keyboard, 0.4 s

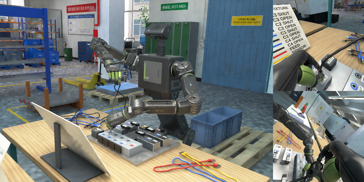R -98 299 1417, 17 91 -38, 34 -42 -84, 0, tips 18 36 106, 19 52 108, 6 45 63, -10 43 56, -22 41 51. L -127 515 1320, -21 83 52, 96 9 25, 1, tips 16 -36 124, 16 -60 125, 7 -45 63, -10 -43 56, -22 -42 51. Base. Camera 612, 1 23 97, 100 -3 0

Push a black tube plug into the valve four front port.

L> f6 w1 x1
